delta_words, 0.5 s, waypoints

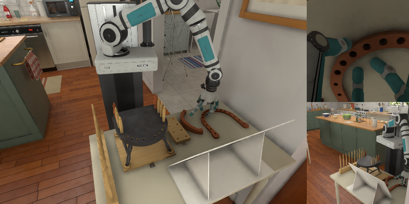R 321 632 806, 0 100 0, 72 0 -69, 38, tips 0 -27 147, 113 -37 129, 16 22 147, -16 22 147, -111 -36 131. Base. Camera 662, 0 58 82, 100 0 0

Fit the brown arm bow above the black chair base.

R right 1 down 13 tipaway 0 close 19t500510500i500500500m495492500r506491500l498499498 B500500500
